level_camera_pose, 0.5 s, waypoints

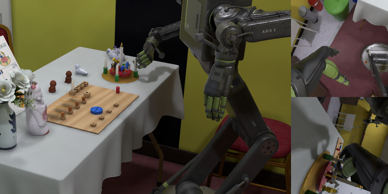R -7 831 2223, -78 51 -36, 40 -2 -91, 4, tips 18 33 106, 18 60 108, 6 44 74, -10 40 66, -21 39 59. L 264 606 1358, 37 83 42, 55 -56 62, 96, tips 15 12 123, 21 -106 124, 4 -106 125, -13 -107 122, -28 -104 102. Base. Camera 1635, 2 41 91, 100 -6 0
R498708806422551464540498409004t500500500i500500500m500500500r500500500l500500500 L566651589537583542555444562096t500500500i500500500m500500500r500500500l500500500 B500500500

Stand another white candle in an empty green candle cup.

R498708806422551464540498409000t500506497i501492497m500500498r500500498l500500498 L566651590
